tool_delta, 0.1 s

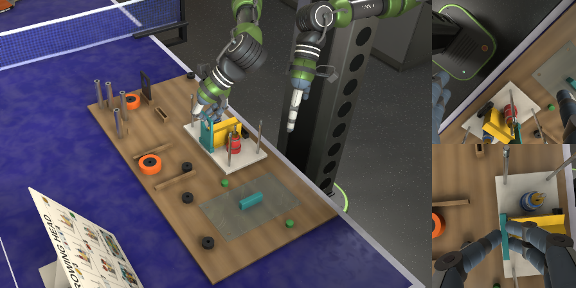R -8 767 983, -15 94 30, 85 -3 53, 2, tips 0 -9 145, 12 10 145, -12 10 145. L 226 721 960, -1 100 0, -32 0 -95, 126, tips 0 75 146, 12 -74 146, -12 -74 147. Base. Camera 901, 1 66 75, 100 -2 0

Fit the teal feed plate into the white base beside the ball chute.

R495500499500503498498t500513495i500488495m500488495 L500500500t500500500i500501500m500501500 B500500500
